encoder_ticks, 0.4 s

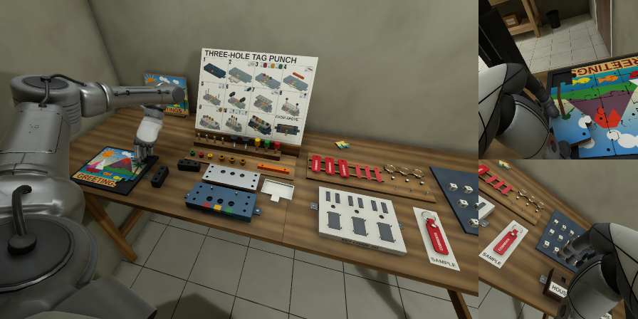R joints 49 116 -54 118 -80 42 -165, 479 -428 1049, 0 0 -100, 99 14 0, 104, tips 9 -10 133, 25 112 135, 7 113 135, -11 113 131. L joints 63 76 -79 72 109 -111 -136, 483 624 875, -17 26 -95, 87 50 -1, 21, tips 15 -24 122, 18 -74 124, 7 -48 68, -11 -46 60. Torso joints 679. Base. Head 28 42. Camera 129 39 1385, 66 35 -67, 47 -88 0
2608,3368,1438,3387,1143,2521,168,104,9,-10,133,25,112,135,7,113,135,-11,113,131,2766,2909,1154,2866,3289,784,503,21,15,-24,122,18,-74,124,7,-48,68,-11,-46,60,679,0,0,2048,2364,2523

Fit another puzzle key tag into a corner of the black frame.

2593,3369,1452,3386,1146,2519,167,104,9,-10,133,25,112,135,7,113,135,-11,113,131,2806,2912,1079,2962,3233,818,426,5,16,-35,120,19,-64,120,7,-48,68,-11,-46,61,679,0,0,2048,2364,2523
